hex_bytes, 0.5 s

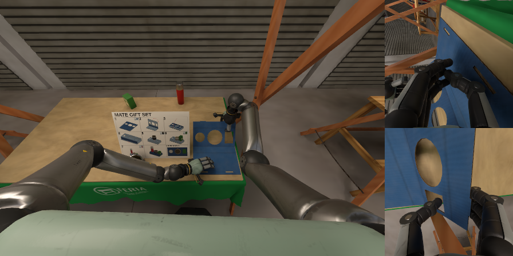R 216 652 516, 0 100 8, 0 -8 100, 38, tips 0 -23 142, 23 30 145, 0 33 146, -23 33 146. L 106 727 296, 83 42 35, -40 91 -15, 0, tips 0 0 140, 23 -2 146, 0 -12 149, -23 -2 146. Base. Head 2 52. Camera 760, 0 79 61, 100 0 0

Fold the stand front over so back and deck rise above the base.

7F9766737800800800D5D80082D7EF8007E47FE8007E67FC8007E67F8800800800800800800FFF800800800800800800800800800800800800800800800800800
